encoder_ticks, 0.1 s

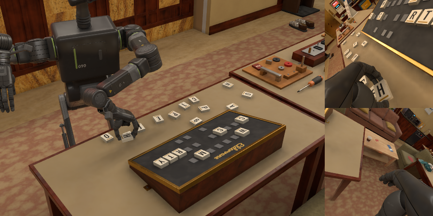R joints 125 88 -81 132 -94 93 -130, 367 -361 215, -1 0 -100, 99 -15 -1, 96, tips 15 -12 123, 21 106 124, 4 106 125, -13 107 122, -28 104 102. L joints 105 -2 -104 65 87 -114 156, 532 33 55, 3 1 -100, 5 -100 -1, 41, tips 15 -18 124, 24 -73 126, 6 -73 125, -9 -40 59, -21 -41 54. Torso joints 206. Base. Camera 1721 -274 996, -78 30 -55, 36 93 0
3465,3052,1121,3547,973,3108,569,96,15,-12,123,21,106,124,4,106,125,-13,107,122,-28,104,102,3240,2027,864,2788,3038,750,3828,41,15,-18,124,24,-73,126,6,-73,125,-9,-40,59,-21,-41,54,206,0,0,2048

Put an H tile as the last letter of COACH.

3466,3052,1122,3547,973,3109,568,96,15,-12,123,21,106,124,4,106,125,-13,107,122,-28,104,102,3288,2153,842,2941,2942,812,3684,26,17,-41,119,23,-62,123,6,-62,122,-10,-41,57,-21,-41,52,206,0,0,2048
